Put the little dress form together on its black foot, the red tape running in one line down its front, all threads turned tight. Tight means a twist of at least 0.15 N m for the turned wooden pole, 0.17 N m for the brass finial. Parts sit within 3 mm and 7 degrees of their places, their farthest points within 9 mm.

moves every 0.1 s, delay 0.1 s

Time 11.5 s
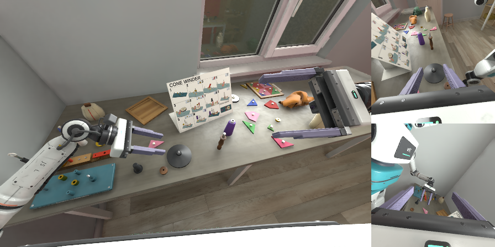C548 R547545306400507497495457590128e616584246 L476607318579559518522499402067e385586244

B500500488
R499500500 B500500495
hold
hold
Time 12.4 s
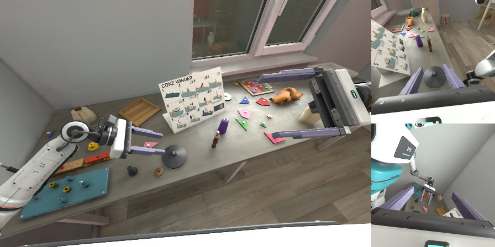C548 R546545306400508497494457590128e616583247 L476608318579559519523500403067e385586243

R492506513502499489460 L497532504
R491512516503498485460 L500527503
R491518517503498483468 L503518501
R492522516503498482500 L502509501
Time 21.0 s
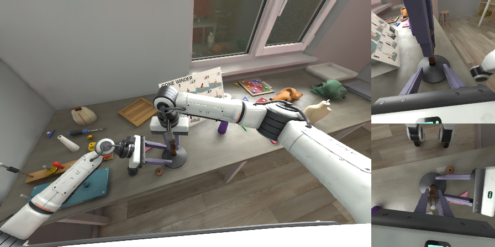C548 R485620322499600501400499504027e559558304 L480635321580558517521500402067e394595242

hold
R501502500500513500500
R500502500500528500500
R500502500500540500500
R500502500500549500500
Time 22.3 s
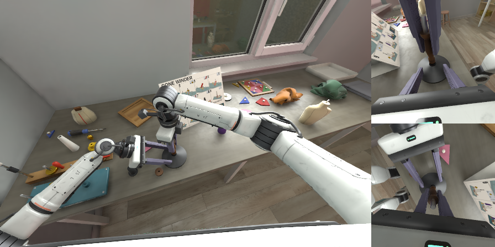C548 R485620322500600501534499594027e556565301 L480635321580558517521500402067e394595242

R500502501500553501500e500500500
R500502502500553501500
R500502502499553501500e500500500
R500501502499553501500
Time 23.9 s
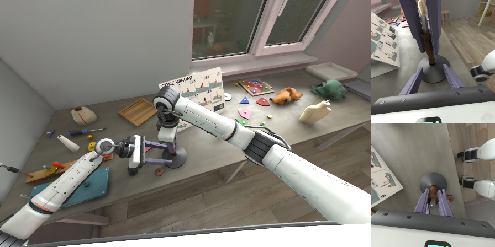C548 R485620322499600501478501402027e551577294 L480635321580558517521500402067e394595242

hold
hold
hold
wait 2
R500500501500487500500
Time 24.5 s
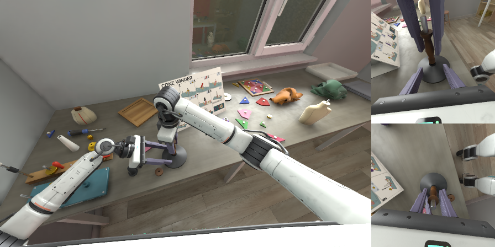C548 R486621322499600501478501403039e551578294 L480635321580558517521500402067e394595242

R500500501500472500500
R500501501500460499500e508486510
R500501501500453499500e512475516
R500500500500450500500e513473516
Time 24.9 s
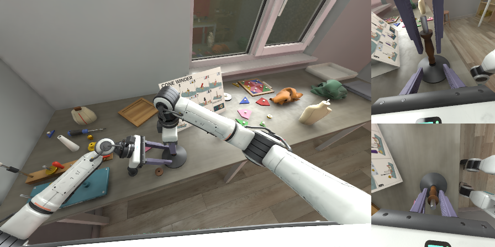C548 R486621322500600501515501401039e553574296 L480635321580558517521500402067e394595242

R501500500500449500500
R500500500500448500500
R500500501500448500500
R500501501500448499500
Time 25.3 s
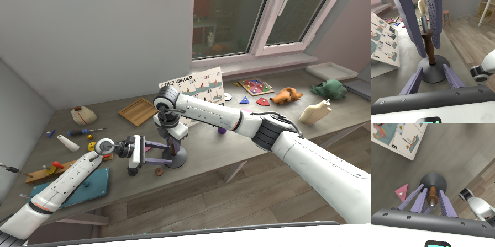C548 R486620322500600501580501441039e557565301 L480635321580558517521500402067e394595242

R500501501500449499500
R500500500500449500500
R500500500500448500500
R500500501500448500500
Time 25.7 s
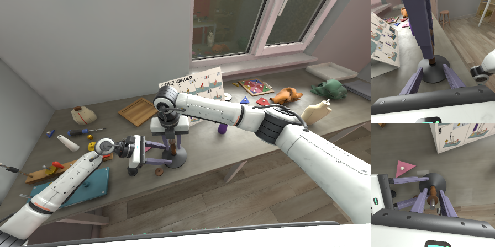C548 R486620322500600501599500515039e559560303 L480635321580558517521500402067e394595242

R500501501500449499500
R500500501500449499500
R499500500500448500500
R500500500500448500500
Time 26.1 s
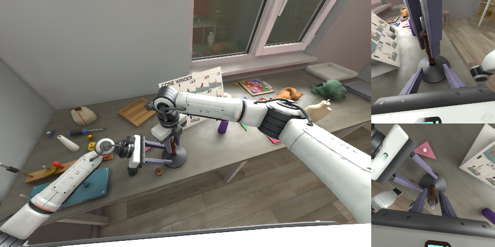C548 R486620322500600501559499581039e559556305 L480635321580558517521500402067e394595242

R500500501500448500500
R500501501500448499500
R500501501500449499500
R500501500500449499500
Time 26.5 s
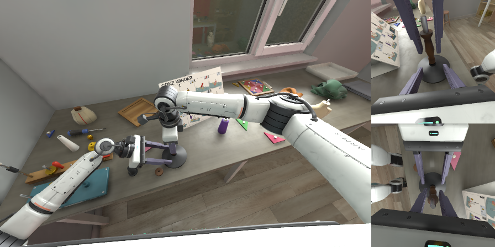C548 R486620322500600501473499596039e559551306 L480635321580558517521500402067e394595242

R500500501500448500500e500496501
R500500500500448500500
R500500500500448499500
R500500500500448499500
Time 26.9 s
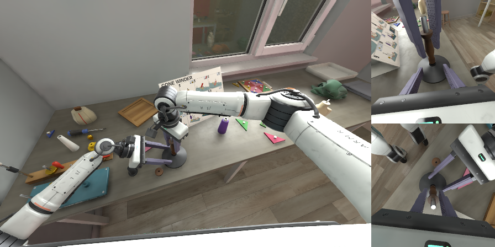C548 R486620322499600501418499557039e560550306 L480635321580558517521500402067e394595242

R500500501500449500500
R500501501500449500500
R500501500500448499500
R500500501500448499500
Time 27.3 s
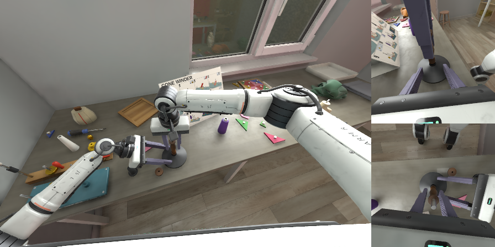C548 R485620322499600501404500472039e559547307 L480635321580558517521500402067e394595242

R500500501500450500500
R500500500500457500500
R500500500500467499500
R500501501500482499500
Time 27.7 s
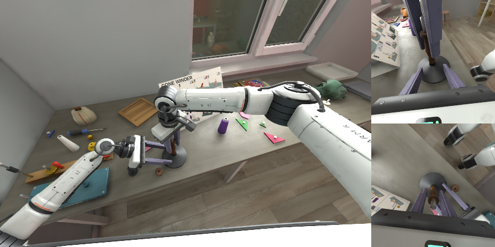C548 R485620322499600501444500417039e559545307 L480635321580558517521500402067e394595242

R500501501500494500500
hold
R500500500500500500461
hold
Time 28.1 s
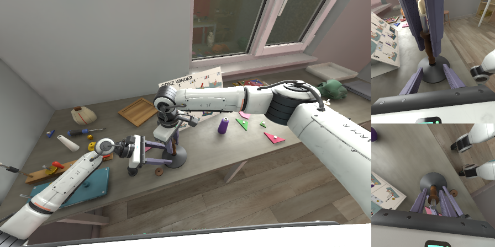C548 R485620322500600501454500411039e559545307 L480635321580558517521500402067e394595242

hold
hold
hold
hold
hold
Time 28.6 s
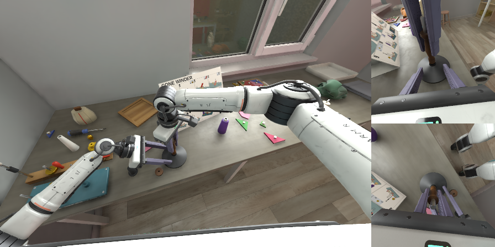C548 R485620322500600501453501411026e559545307 L480635321580558517521500402067e394595242

hold
R500501501500514500500
R500501501500529501500
R500501501500541501500
R500501501500549501500
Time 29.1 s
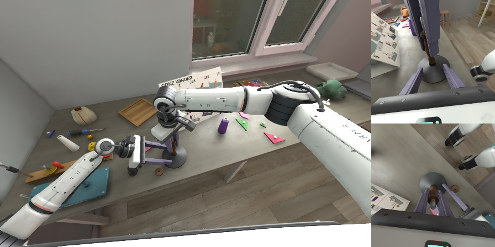C548 R485620322500600501430501429026e559545307 L480635321580558517521500402067e394595242

R500501501500553501500e500507499
R500501501499554501500
R500501501499553501500
R500501501500553502500
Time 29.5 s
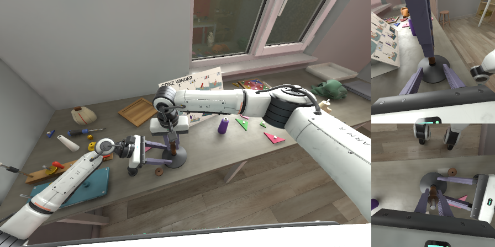C548 R485620322500600501400500502026e559547307 L480635321580558517521500402067e394595242

R500501501500554502500
R500501501500554502500
R500501501500553502500e502510498
R500501501500553501500
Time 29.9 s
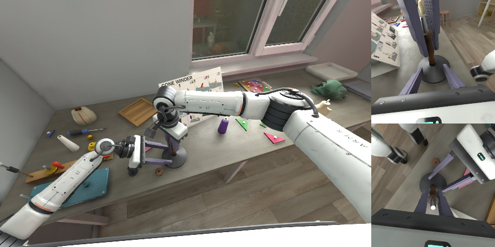C548 R485621322500600500441500580026e559551306 L480635321580558517521500402067e394595242

R500501501501554501500
R500501501501554501500
R500501501501553501500
R500501501501553501500
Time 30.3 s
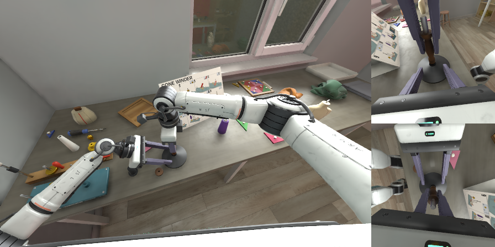C548 R485621322500600500508500600026e559553305 L480635321580558517521500402067e394595242

R500501501500554501500
R500501501500554501500
R500501501500553501500
R500501501500553501500e499512496
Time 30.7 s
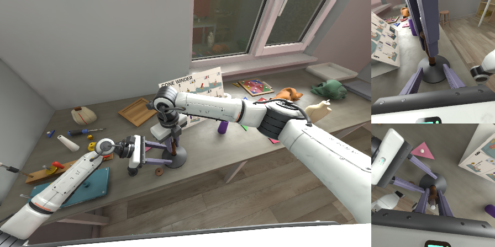C548 R485621322500600501584500554026e558557304 L480635321580558517521500402067e394595242

R500501501500554501500
R500501501500554501500
R500501501500553501500
R500501501500553501500
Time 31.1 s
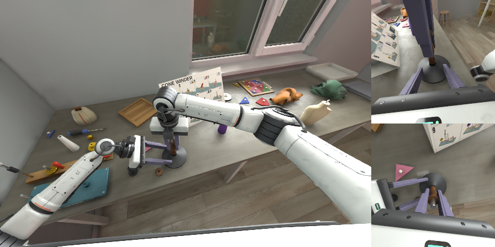C548 R486621322500600501599500485026e558561303 L480635321580558517521500402067e394595242

R500501501500554502500
R500501501500554502500
R500501501500553501500
R500501501500552501500
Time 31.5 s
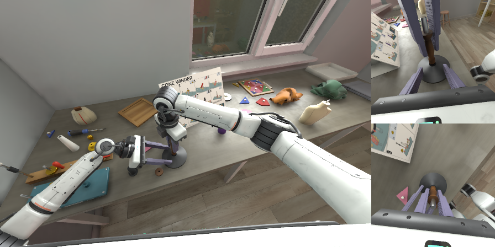C548 R485621322500600500556500417026e557566301 L480635321580558517521500402067e394595242

R500501501501544501500e497514493
R500501501501534501512
R500501501500519501500
hold
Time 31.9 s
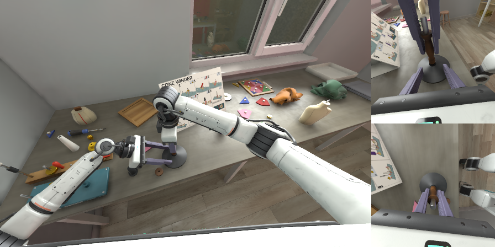C548 R485621322500600500500500400026e555571298 L480635321580558517521500402067e394595242

R500501501501501500500
hold
hold
hold
